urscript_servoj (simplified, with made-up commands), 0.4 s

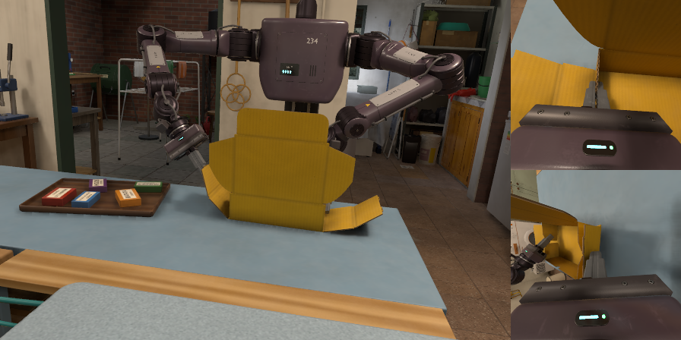R joints 91 67 -117 101 -30 21 -56, 501 -205 905, 21 64 -74, 15 -77 -62, 0. L joints 77 42 -117 111 -27 -57 -47, 509 126 844, 69 -1 -73, -1 -100 0, 2. Torso joints 757. Base. Camera 1494 119 1200, -95 -18 -26, -20 98 6
right: servoj([1.5830, 1.1695, -2.0453, 1.7669, -0.5192, 0.3620, -0.9847])
right: rq_move(255)
left: servoj([1.3495, 0.7340, -2.0377, 1.9386, -0.4684, -1.0007, -0.8160])
left: rq_move(250)
set_torso([0.757])
set_base([0.000, 0.000, 0.0000])

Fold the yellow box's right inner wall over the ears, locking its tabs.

right: servoj([1.5957, 1.1076, -2.0368, 1.8828, -0.4389, 0.1893, -0.9097])
right: rq_move(162)
left: servoj([1.3649, 0.7060, -2.1253, 1.9267, -0.3301, -1.0391, -0.8752])
left: rq_move(254)
set_torso([0.755])
set_base([0.000, 0.000, 0.0007])
